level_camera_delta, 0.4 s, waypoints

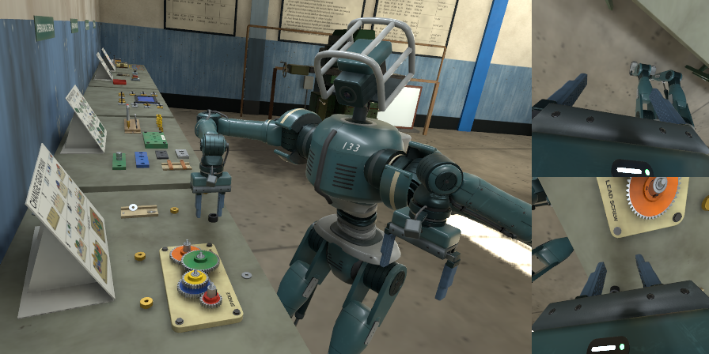R -120 502 1023, -1 100 -1, -94 -1 -35, 52. L 321 399 620, 1 100 1, -62 0 79, 110. Base. Camera 607, 3 34 94, 100 -10 0

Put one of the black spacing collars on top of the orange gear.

R498552655501503500500 L500500500500500500500 B500500500
